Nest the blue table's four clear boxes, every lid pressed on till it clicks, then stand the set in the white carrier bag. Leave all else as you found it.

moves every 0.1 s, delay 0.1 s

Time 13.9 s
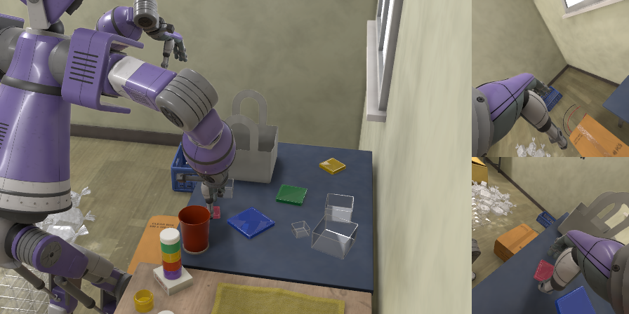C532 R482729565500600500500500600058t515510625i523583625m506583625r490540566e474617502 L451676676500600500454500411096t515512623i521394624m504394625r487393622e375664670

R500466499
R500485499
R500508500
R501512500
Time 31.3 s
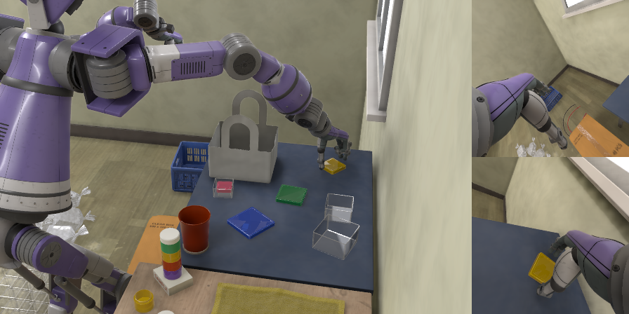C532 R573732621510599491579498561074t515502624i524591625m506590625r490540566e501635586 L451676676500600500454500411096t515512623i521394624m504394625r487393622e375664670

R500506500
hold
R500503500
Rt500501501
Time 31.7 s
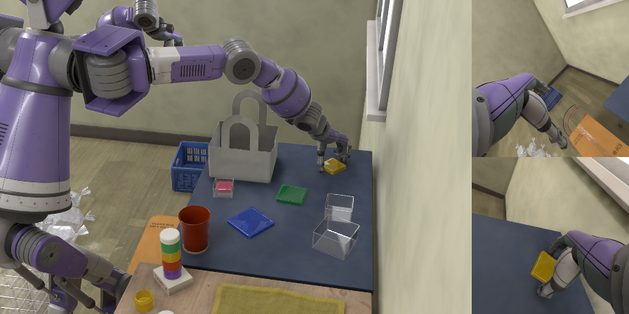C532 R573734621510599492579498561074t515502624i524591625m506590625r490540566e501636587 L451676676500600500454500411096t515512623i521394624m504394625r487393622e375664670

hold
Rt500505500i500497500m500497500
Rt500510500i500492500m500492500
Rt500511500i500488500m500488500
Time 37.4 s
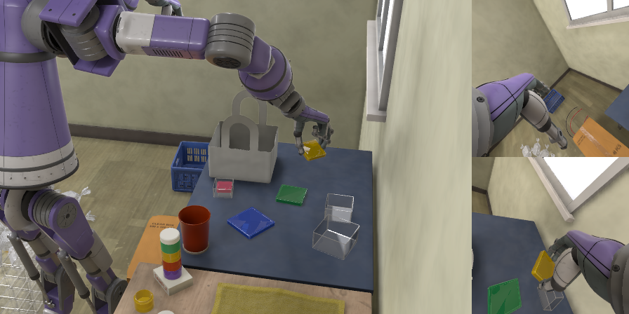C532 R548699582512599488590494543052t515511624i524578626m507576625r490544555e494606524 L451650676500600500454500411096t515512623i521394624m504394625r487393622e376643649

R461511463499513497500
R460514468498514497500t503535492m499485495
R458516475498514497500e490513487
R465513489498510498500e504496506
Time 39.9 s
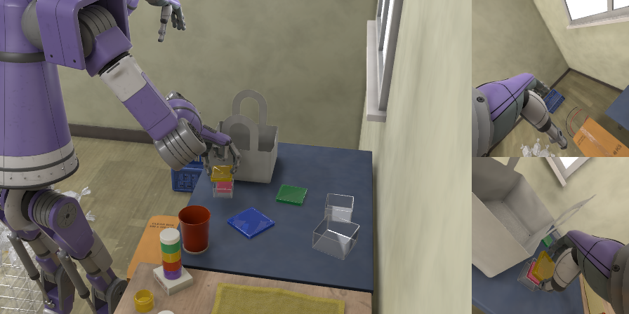C532 R490721590515593467598481492052t514511624i524579626m506576625r490544555e466666534 L451649676500600500454500411096t515512623i521394624m504394625r487393622e377643649

R500514499
R500509500500500499500
R500507500
hold
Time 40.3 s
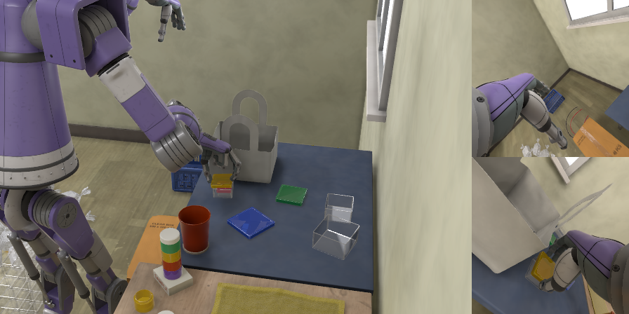C532 R490725590516593467598480492051t514511624i524578625m506576625r490544555e465667535 L451649676500600500454500411096t515512623i521394624m504394625r487393622e377643649

R500503498
R502503497t504533493i498481496
R504503495500500501500
R504504494
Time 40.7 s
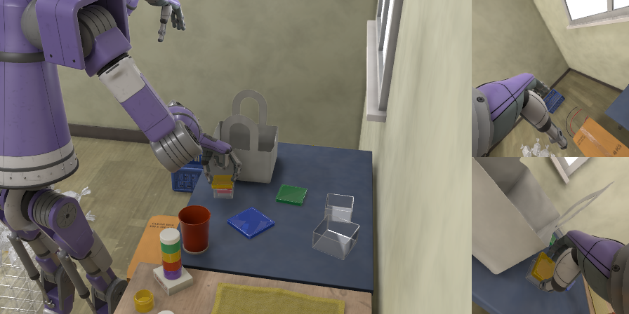C532 R491725589516593467598480492051t513511624i523578625m506576625r490544555e465666534 L451649676500600500454500411096t515512623i521394624m504394625r487393622e377643649

R503504494501500502500
R503505495504500505500
R503506496506500506500
R502507496507500507500
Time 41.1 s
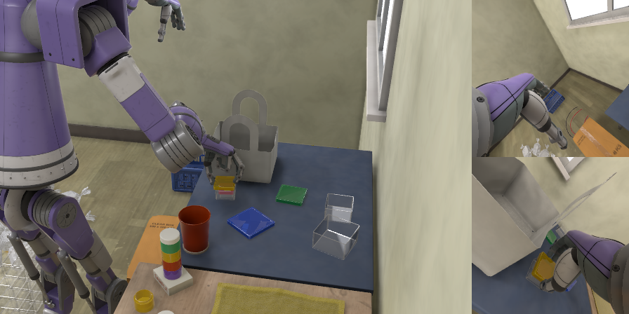C532 R492725588512595473598485491051t512511624i523578625m506576625r490544555e466664530 L451649676500600500454500411096t515512623i521394624m504394625r487393622e376643649

R501509496507500507500
R500510497505500506500
R499511497504500506500t505537492m500483496
Rt505540490i499480496m500482495
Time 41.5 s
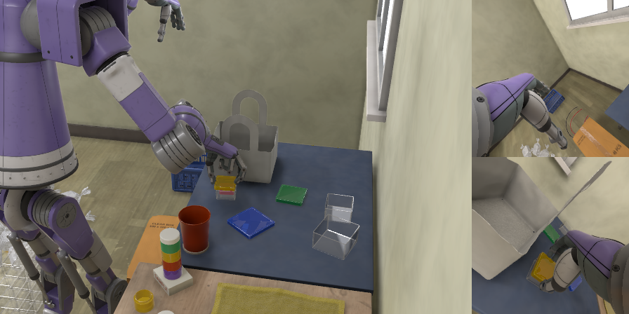C532 R493725588507598481599491490051t513510624i523577625m506576624r490544555e467662526 L450649676500600500454500411096t515512623i521394624m504394625r487393622e376643649

Rt505543489i499479496m500481495
hold
hold
R499505499500500502500e502498500 L502499500
R501500499501500500500t505541489
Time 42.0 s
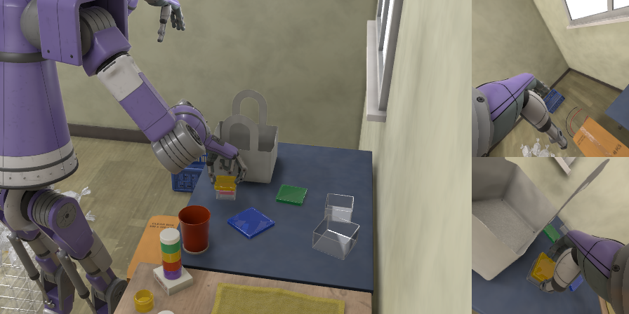C532 R493725587507598481599491490051t513511624i523577625m506576625r490544555e468662526 L450649676500600500454500411096t515512623i521394624m504394625r487393622e376643649

R502500500t505539490i499480496m499481494
Rt505534492i499484497
R500499500t505527495i499487497m499483494
Rt504523496i499489498m500485495
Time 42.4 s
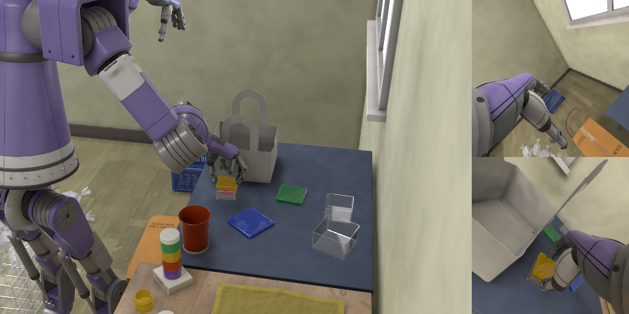C532 R493725587507598482599491490042t513517624i524578626m506570624r490544555e468661525 L451649676500600500454500411096t515512623i521394624m504394625r487393622e377642649

R500500500t504514498i499488498m500497499
Rt504504500i499488499m500507503e489508499
Rt503501501i499489499m500507503e477516497
Rt503502500i499490499e471520497
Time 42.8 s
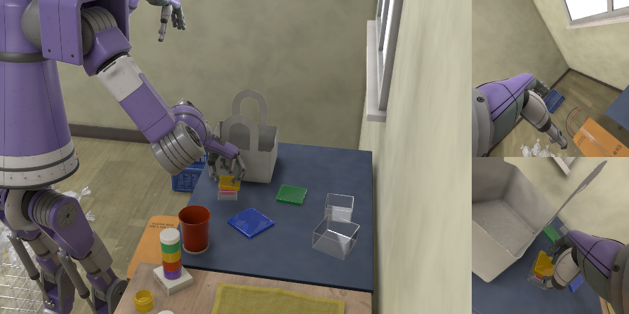C532 R493725588507598482599491489042t514517624i524579626m506568623r490544555e464664524 L451649676500600500454500411096t515512623i521394624m504394625r487393622e377642649

Rt502509499i498485498m500497500e469519499
Rt502513498i499488498e467519501
Rt502514498i499488498e470515503
Rt502512498m500499500
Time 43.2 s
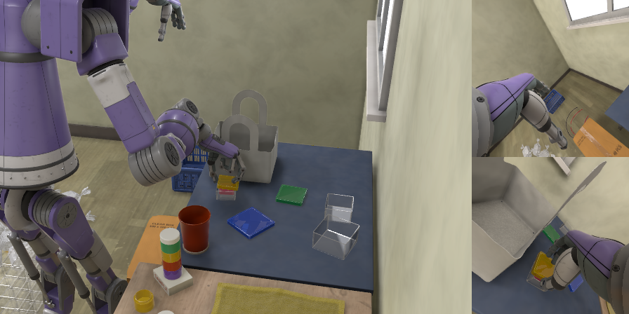C532 R493725588506598482599492489041t513516624i524577626m506566623r490544555e451672525 L451649676500600500454500411096t515512623i521394624m504394625r487393622e377643649

Rt503511499i499489499m500500501
Rt503509500i499490499m500501501
Rt503508500m500502501r500499501
Rt503506500i499492499
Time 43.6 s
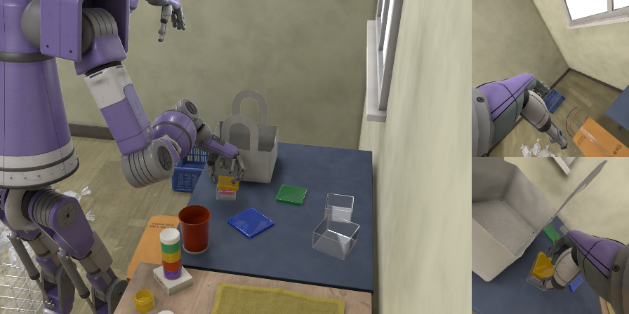C532 R493725588507598482599491490041t514515625i525577626m506566624r490544555e449672525 L451649676500600500454500411096t515512623i521394624m504394625r487393622e376642649

Rt502505499m500503501r500499502
R500497500t501504499i499493499r500499503
R500490500499500499500t501503499m500503501r500499504
R500481501497500498500t501504500r500499504
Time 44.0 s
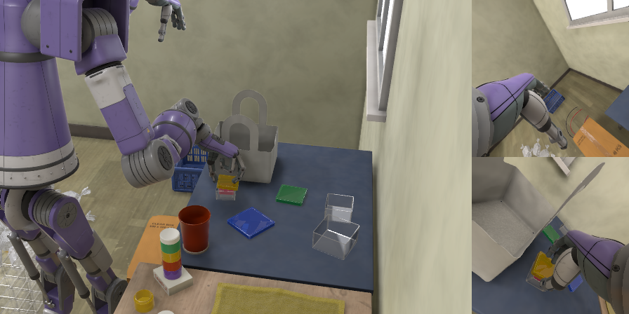C532 R493723587507598481599490489044t514514624i524577626m506569625r490542559e450672525 L451649676500600500454500411096t515512623i521394624m504394625r487393622e376642649

R497474503493500496500t501507500i499493499m501500500
R494474504491500495500t502512499i499491498m500497499r500500499
R493484504492500496500t502514498r500500497
R494496504494500497500t502512499
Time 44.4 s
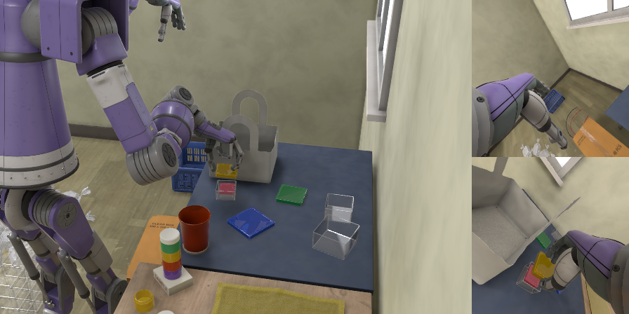C532 R491713588513595471598483491042t514515624i525577626m506567624r490542559e452673529 L451649676500600500454500411096t515512623i521394624m504394625r487393622e376642649

R496508502496500498500t502510499r500501497
R498512501497500499500t502508499m500501500
R500508501t502507500
Ri498490499m500501501
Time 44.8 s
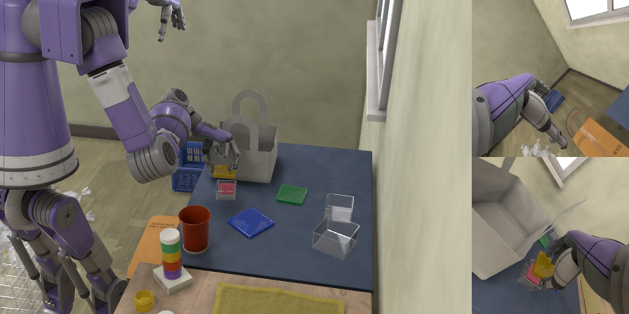C532 R490716589515593467598481492042t513515624i525577626m506567624r490543557e451674532 L451649676500600500454500411096t515512623i521394624m504394625r487393622e376642649

hold
Rt503509499
R499501499500500498500t503508499i499492499
R498502498499499494500t502506499m500501500r500500501e490504498
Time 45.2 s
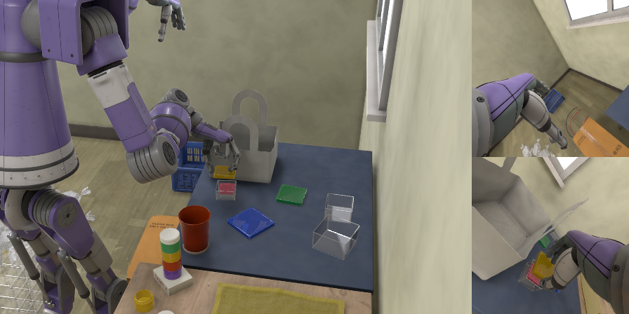C532 R490716589516593467598480492042t514515625i524577626m506568625r490543557e451674532 L451649676500600500454500411096t515512623i521394624m504394625r487393622e376642649

R497504496498499491500t501504500i500492499m500502500r500499502e482507498
R497510496498499491500r500499503e479508498
R498514498499499493500t501506500e482506500
R498516499499499496500t502509499i499493499m500499500
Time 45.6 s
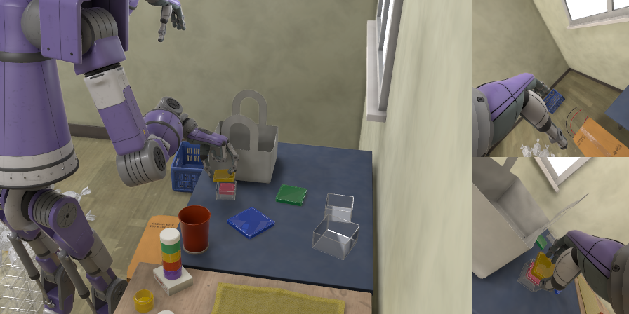C532 R490720588528589465595468494044t514514625i525576626m506569625r490542559e443677531 L451649676500600500454500411096t515512623i521394624m504394625r487393622e377643649

R500512500t502510499r500500499
R500510499500500500500
R500506500t501508499i499492499r500501498
R500503500t501507500
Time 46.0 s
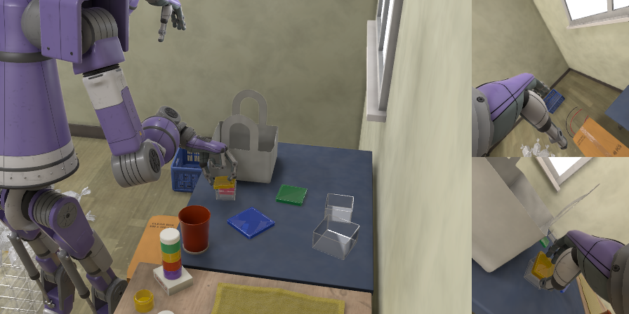C532 R490724587529589465594467494043t514515624i525577626m506568625r490542558e441677532 L451649676500600500454500411096t515512623i521394624m504394625r487393622e377642649

R501501499t501506500r499500500
R503500497t502505500i499493499m500501500r500499501
R504500495t502504499r500499502
R504500495501500501500i499494499m500502500r500499503
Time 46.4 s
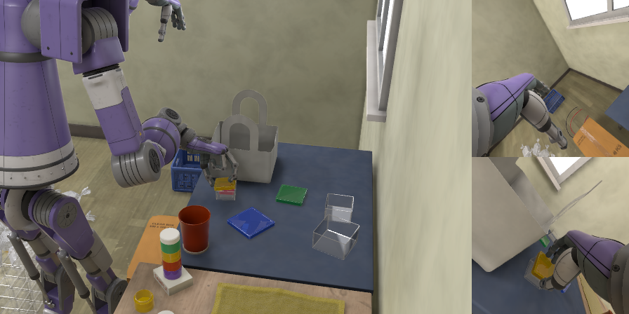C532 R491724586529589465594467494044t514514625i525577626m506569625r490541559e442677531 L451649676500600500454500411096t515512623i521394624m504394625r487393622e377642649

R503501496503500502500m500501500
R503501497505500504500t501509500i499493499m500499500
R503502497506500505500t502514499i499491498m500496499r500501499
R503502497507500506500t502517498i498489498m500495499r500501497
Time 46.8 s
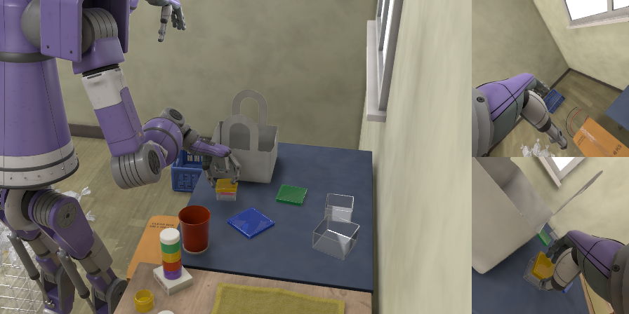C532 R492725585524592470596473492043t514515624i525577626m506568625r490541561e442676527 L451649676500600500454500411096t515512623i521394624m504394625r487393622e376642649

R502502497507500506500t502513498m500497499
R502502498505500504500t502510499i498489499r500501497
R501502499503500502500t502506500i499489499m500502501
R500501500501500501500t502505500i499490499m500503501
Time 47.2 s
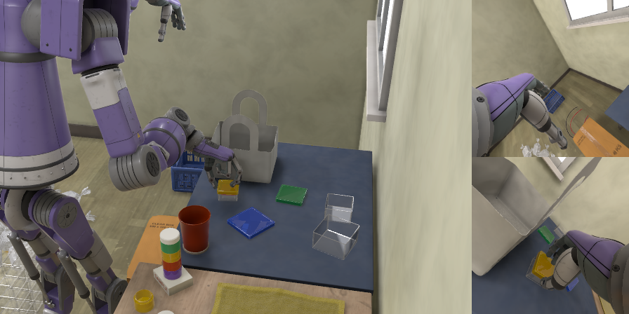C532 R492726584518596478597480490041t514516624i524578626m506566624r490543557e442675524 L451649676500600500454500411096t515512623i521394624m504394625r487393622e376642649

Rt502504500i499492499r500500501
Rt502504500m500502501r500499503
Rr500499504
R500501500t501503500i500494499
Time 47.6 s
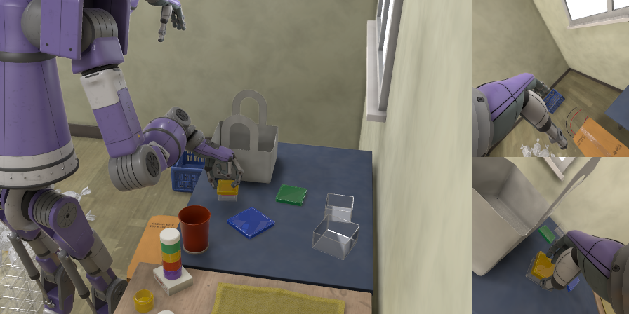C532 R492726585518596478597480490043t514514625i524577626m506569625r490542559e442675524 L451649676500600500454500411096t515512623i521394624m504394625r487393622e377642649

R500503500m500501500r500499503
R500505500
R500506500r500499502
R500508500500500501500t502505499i499493499
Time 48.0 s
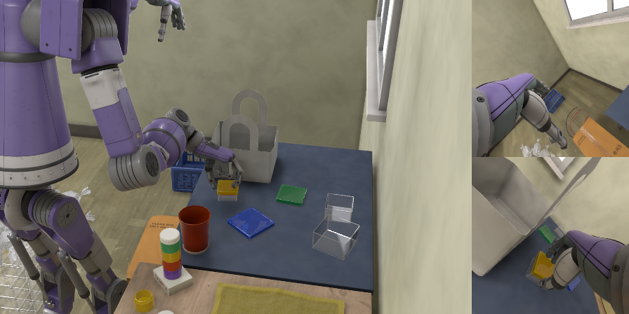C532 R493727585518596478597479490044t513514625i524576626m506569625r490541562e442675524 L451649676500600500454500411096t515512623i521394624m504394625r487393622e376642649

R499510499t502508499i499492499m500499500
R499510499t502510499i499490499m500497500r500501498
Rt502515498i499489498m500496499r500500497
Rt503517498i499488498m500495499r500500497
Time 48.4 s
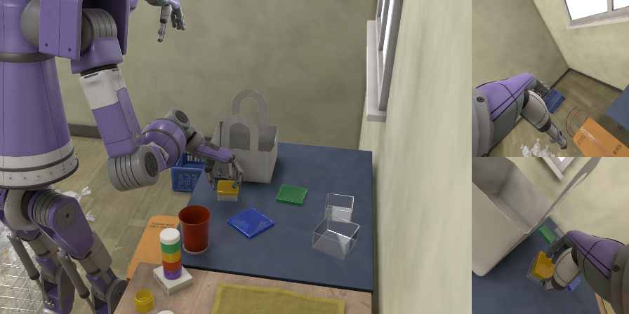C532 R493727585519596478597478490043t513515624i524576626m505569624r490541561e442675525 L451649676500600500454500411096t515512623i521394624m504394625r487393622e376642649

Rt503516498r500501497
Rt503517498i499487498m501494499r500501497
R499507499
R500502499500500501500r500501498
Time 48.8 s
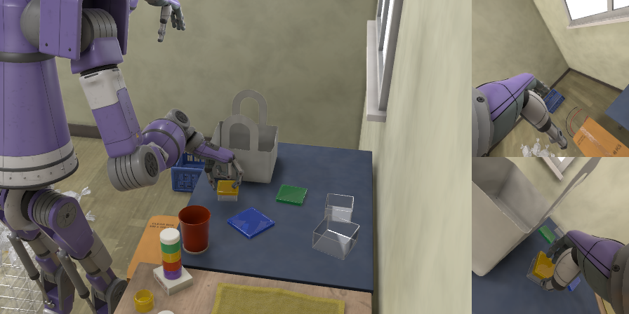C532 R493727585519596478597478490043t513515624i524576626m506569624r490542558e442675524 L451649676500600500454500411096t515512623i521394624m504394625r487393622e376643649

R501496499501500500500m500495499
R503488499t503514498i499488498m500498500
R508478498500500500500t502506499i499490498m500503501r500501498e510495496
R516470495t502500500i499493499m500506502r500500501e516492495
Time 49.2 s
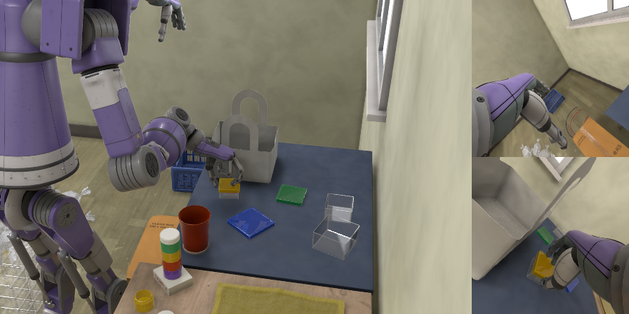C532 R494722584519596479597478490040t513516624i525578626m506565624r490543556e443674523 L451649676500600500454500411096t515512623i521394624m504394625r487393622e377642649

R526469492500501501500r500499504e519491495
R536472489500502501500t501503500r500498506e521490496
R544476488500503500500t501508500i499493499m500499500e523489498
R546481487500503500500t501513499i499492499m500497499r500500501e522488499
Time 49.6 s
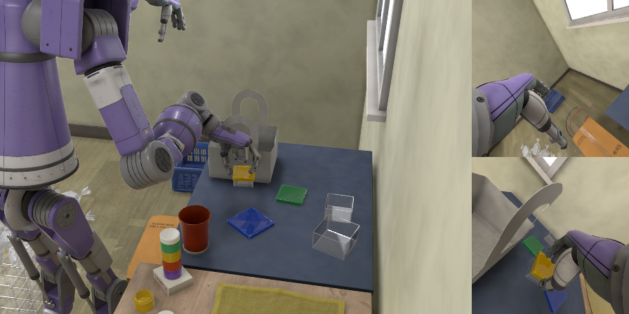C532 R508710580518596478597479487044t514513624i524576626m506570625r490541561e452670521 L451649676500600500454500411096t515512623i521394624m504394625r487393622e377643649

R548484486499503500500t501514499i499491499m500496499r500501497e522488501
R549486485499504500500t501511498m500498499e522488503
R550489485500504500500t502508499i499491498m500501500e522488504
R550491486500503500500t502505499i499491498r500500499
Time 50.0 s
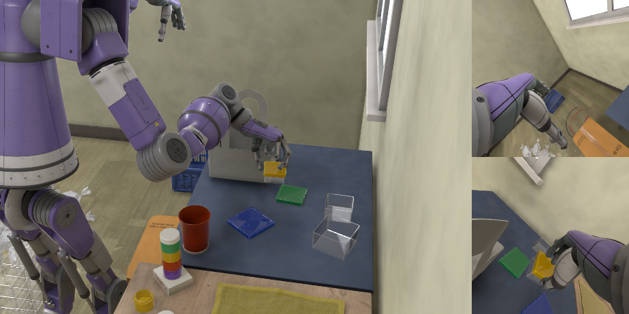C532 R530704573516596477596479482041t513516624i525577626m506567624r490542558e462664522 L451649676500600500454500411096t515512623i521394624m504394625r487393622e376642649

R549494486500503500500t502504500i499492499m500502501
R551496485500504500500r500499502
R549501485500503500500t502509500i498491499m500499500
R549506486500503500500t501509500i499492499m500499500r500500501
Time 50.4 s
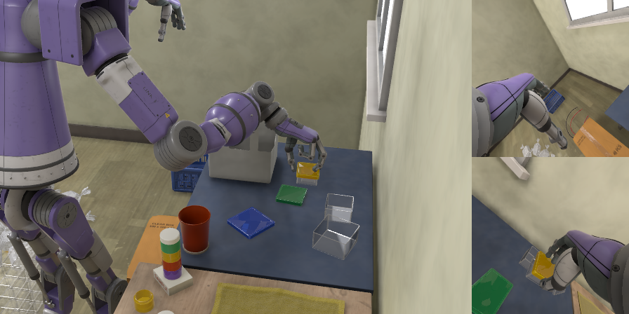C532 R551703567514596476595480478043t514514624i525576626m506568625r490541559e470660527 L451649676500600500454500411096t515512623i521394624m504394625r487393622e377642649

R544511488t501507500i499493499
R534516490500502499500t501506499m500501500
R520519494t502505499i499493499r500500501
R510518497t502504499i499494499m500502500r500499502
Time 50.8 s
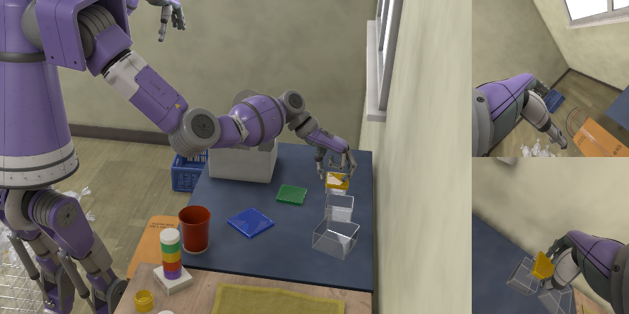C532 R566709563513596476595481474043t514514624i525576626m506568625r490542559e476657535 L451649676500600500454500411096t515512623i521394624m504394625r487393622e377643649

R503514500
R500507501t501507500r500499502
Rt501511499i499492498m500498499r501500500
Rt501514499i499491498m500496499r500501498
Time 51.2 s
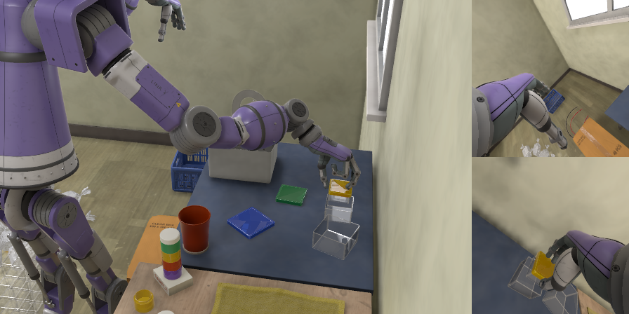C532 R567712563514596476595480475044t514514624i524576626m506569625r490541562e476658537 L451649676500600500454500411096t515512623i521394624m504394625r487393622e377642649

Rt501512499
Rr500500497
Rt502510499r500501497
R500506500499501499500t502508499m500501500
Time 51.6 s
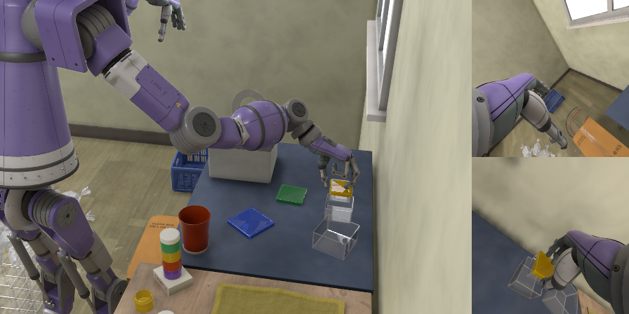C532 R567712563514596476595480475041t513516624i525577626m506566624r490542558e476658537 L451649676500600500454500411096t515512623i521394624m504394625r487393622e377642649

R500514499499501497500t502506500i499491499m500502501
R500518499499501497500t502505500m500503501r500500501
R500516500t502504500i499492499r500499502
R500513501r500499503
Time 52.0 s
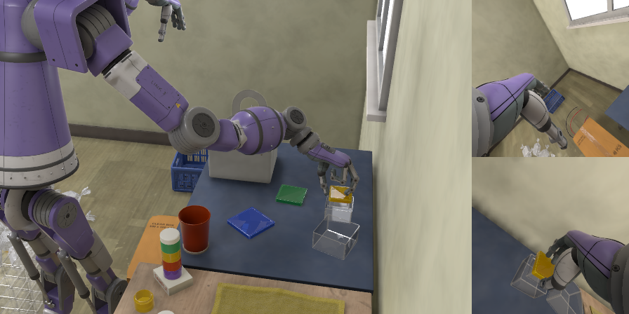C532 R567719562516595474594477474043t514514625i525576626m506568625r490542558e475660540 L451649676500600500454500411096t515512623i521394624m504394625r487393622e377643649

R500508500i499494499m500501500r500499503
R500504500
Rt501507499i499493499
Rt501508499m500499500
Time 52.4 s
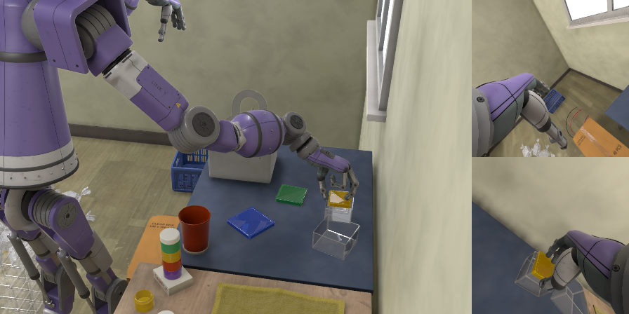C532 R567721562516595474594477474044t514514625i525576626m506569625r490541561e475660541 L451649676500600500454500411096t515512623i521394624m504394625r487393622e377642649

Rt501509499i499492499r500500499
Rt501510499m500498499r500501498
R500501500t501505500i499496500m500499500r500500499
Rt500499500i500499500m500501500r500500501
R500501500t500498500i500501500m500503501
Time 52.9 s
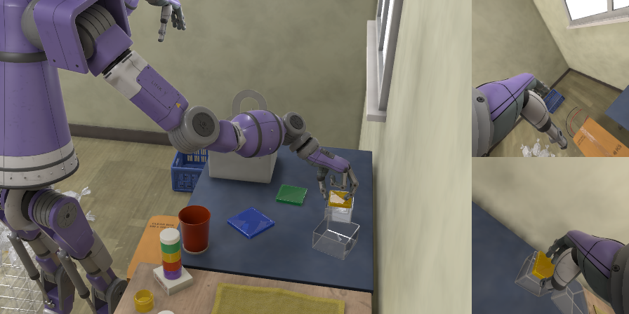C532 R567721562516595474594477474042t514515624i525577626m506567624r490542560e475660541 L451649676500600500454500411096t515512623i521394624m504394625r487393622e377643649

R500501500t500497500i500502499m500504500
Rt500497500i500503500m500504500
Rt501495500i500505500m500508500r500499501
R500493500500499500500t501491500i499509500m500515501r500499503
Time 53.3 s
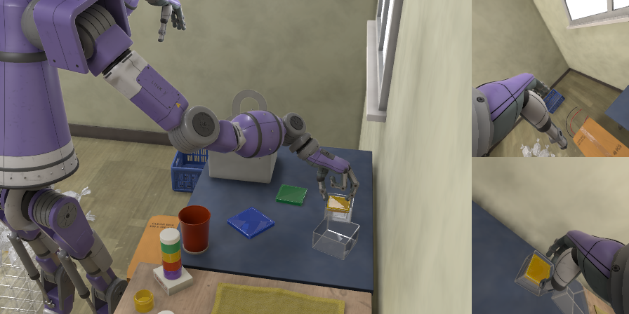C532 R567721562516595474594477474049t514512624i525579626m506572625r490541561e475660541 L451649676500600500454500411096t515512623i521394624m504394625r487393622e377643649

R501484500501496501500t501487500i499513499m500519500r500499504e503494484
R502476501501491501500t501484500i499516499m500520500
R501473503502487502500i500512500m500515500r500500502
R500474507503484502500t500495500i500507500
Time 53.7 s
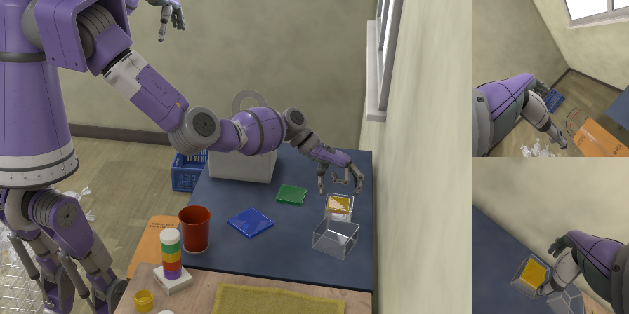C532 R568714563518596477596478482084t515496625i524595625m506594625r490540565e476657533 L451649676500600500454500411096t515512623i521394624m504394625r487393622e377643649

R500476510503482503500r500500501
R500482514502482503500
R500487518502482503500t500501500
R499494519502482503500
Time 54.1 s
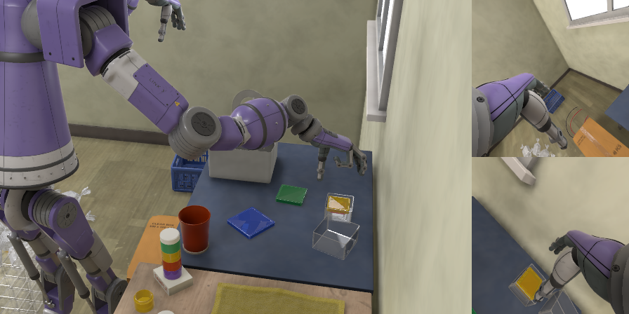C532 R567705568519597485598482507091t515493625i524599625m506599626r490540566e477652525 L451649676500600500454500411096t515512623i521394624m504394625r487393622e377643649

R498501519502481503500
R496508518502482504500
R494510515502482504500
R491511513502482503500
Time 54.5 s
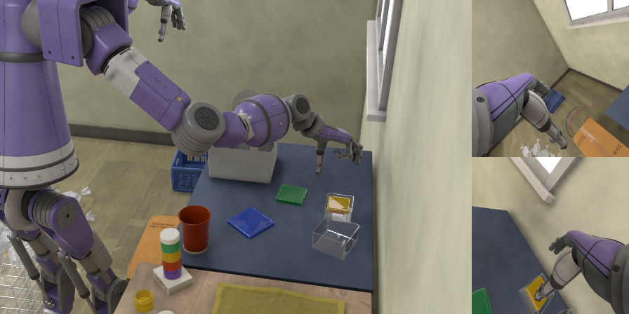C532 R566706577517598492594486533090t515494625i524599625m506599626r490540566e479649523 L451649676500600500454500411096t515512623i521394624m504394625r487393622e377643649

R488512510502482503500
R485510508502482504500
R482508506501482504500
R481506504500482504500
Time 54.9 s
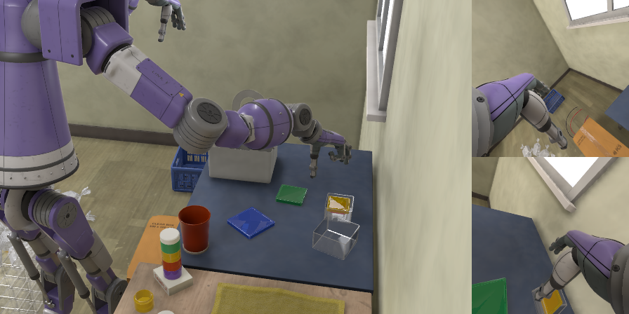C532 R560711581513599499582490557090t515494625i524599625m506599626r490540566e480644520 L451649676500600500454500411096t515512623i521394624m504394625r487393622e377643649

R480506503500482504500
R479505503500482504500
R478505502500481504500
R477506502500481504500
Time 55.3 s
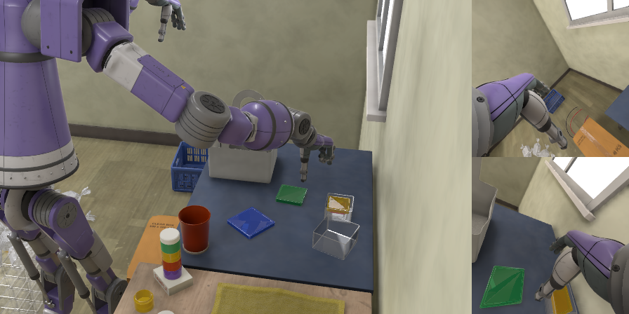C532 R551713583508600501564494577090t515494625i524599625m506599626r490540566e482639516 L451649676500600500454500411096t515512623i521394624m504394625r487393622e377643649

R477507502500482504500
R478511501499483504500
R481514501499485503500
R486514501499488503500
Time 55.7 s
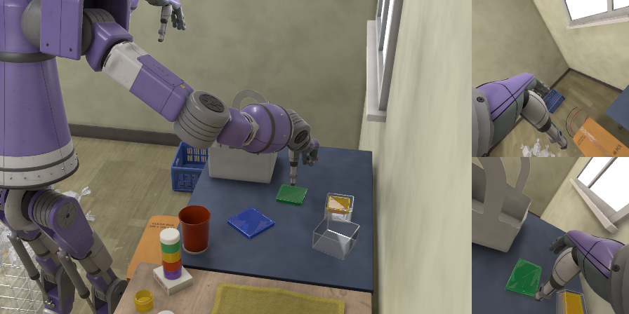C532 R542717583503600501542498591090t515494625i524599625m506599626r490540566e480642516 L451649676500600500454500411096t515512623i521394624m504394625r487393622e377643649

R493513500499492502500
R497509500500495501500
hold
hold
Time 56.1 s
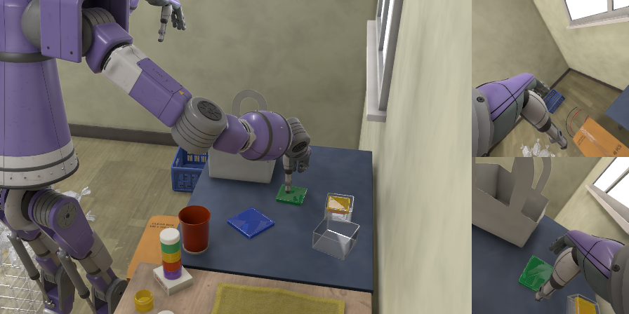C532 R539722583500600501531499595090t515494625i524599625m506599626r490540566e479645519 L451649676500600500454500411096t515512623i521394624m504394625r487393622e377643649

R500502500
R499508500499500500500
R499515500
R500519500
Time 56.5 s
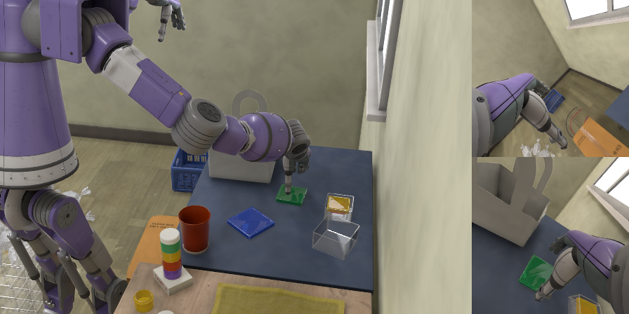C532 R538724583500600500531500595090t515494625i524599625m506599626r490540566e479647520 L451649676500600500454500411096t515512623i521394624m504394625r487393622e377643649

R500521500
R500519500
R500514500
R500509500
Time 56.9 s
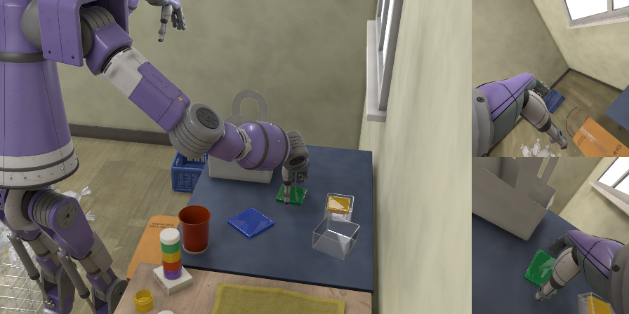C532 R538732583500600500531500595090t515494625i524599625m506599626r490540566e477652525 L451649676500600500454500411096t515512623i521394624m504394625r487393622e377643649

R500505500
R499503500
R499502500
hold
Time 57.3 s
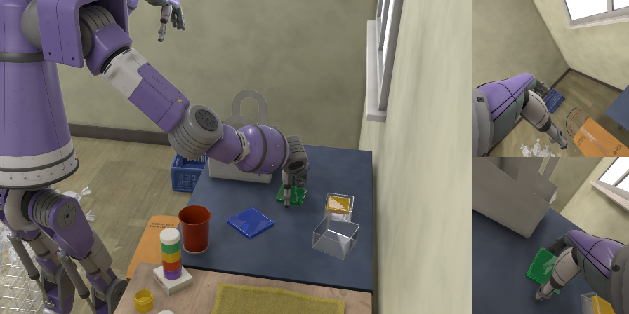C532 R538734583500600501531499595090t515494625i524599625m506599625r490540566e477653526 L451649676500600500454500411096t515512623i521394624m504394625r487393622e377643649

hold
Rt500505500i500495500m500494500
Rt500510500i500489500m500489500
Rt500511500i500489500m500488500
Rt500510500i500489500m500488501
